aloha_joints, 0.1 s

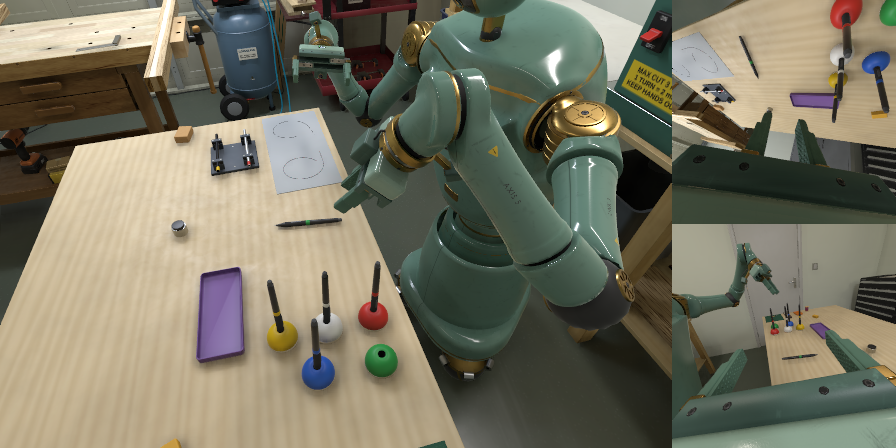R joints 28 30 32 136 -99 100 -61, 417 -226 226, 36 93 -7, 93 -35 13, 110. L joints 93 50 -35 113 131 -119 62, 546 208 251, 41 -46 -79, 62 78 -13, 34. Torso joints 168. Camera 722 622 635, -25 -66 -70, -92 39 -4
[1.616, 0.875, -0.614, 1.967, 2.287, -2.073, 1.085, 0.31, 0.484, 0.516, 0.563, 2.374, -1.731, 1.740, -1.065, 1.00, 0.168]

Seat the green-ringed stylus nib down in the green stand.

[1.788, 0.734, -0.830, 1.926, 2.271, -2.147, 1.341, 0.31, 0.486, 0.517, 0.565, 2.374, -1.729, 1.741, -1.063, 1.00, 0.168]
